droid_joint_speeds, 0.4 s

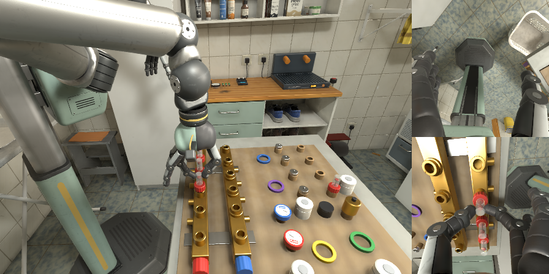R joints 56 142 -66 129 -73 21 -50, 129 -581 137, 1 0 -100, -71 70 0, 10, tips 0 -15 144, 23 77 145, 0 13 146, -23 78 145. L joints 136 5 -106 106 -65 41 -77, 408 -46 239, 0 0 -100, 0 -100 0, 126, tips 0 76 145, 23 -74 147, 0 -74 147, -23 -74 147. Torso joints 737. Base. Camera -132 -882 482, 60 61 -52, 70 -71 -4

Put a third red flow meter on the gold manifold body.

[-0.01, 0.00, 0.00, 0.00, 0.00, -0.01, 2.05, 1.00, 0.000, 0.000, 0.000, 0.000, 0.000, 0.000, 0.000, 0.000, 0.000, 0.000, 0.000, 0.000, 0.00, 0.00, 0.00, 0.00, 0.00, 0.00, 0.00, 0.00, 0.000, 0.000, 0.000, 0.000, 0.000, 0.000, 0.000, 0.000, 0.000, 0.000, 0.000, 0.000, 0.001, 0.000, 0.000, 0.000]
